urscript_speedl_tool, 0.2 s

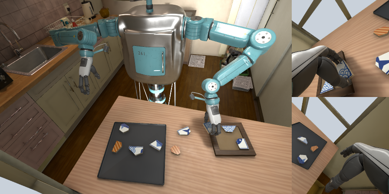R -315 472 576, 0 100 0, -28 0 -96, 96, tips 15 -12 123, 21 106 124, 4 106 125. L 264 695 431, 1 100 1, -19 -1 98, 59, tips 15 -8 124, 21 -81 125, 4 -82 125. Base. Camera 765, -7 71 70, 100 10 0

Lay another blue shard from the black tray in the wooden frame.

speedl(in_tool([0.000, 0.000, 0.000, 0.00, 0.00, 0.00]), a=5) # right
rq_move(0) # right
set_thumb([0.000, 0.000, 0.000]) # right
set_index([0.000, 0.000, 0.000]) # right
set_middle([0.000, 0.000, 0.000]) # right
speedl(in_tool([-0.135, -0.035, 0.029, -0.01, -0.01, 0.66]), a=5) # left
rq_move(139) # left
set_thumb([0.000, 0.000, 0.000]) # left
set_index([0.000, 0.000, 0.000]) # left
set_middle([0.000, 0.000, 0.000]) # left
set_base([0.000, 0.000, 0.00])
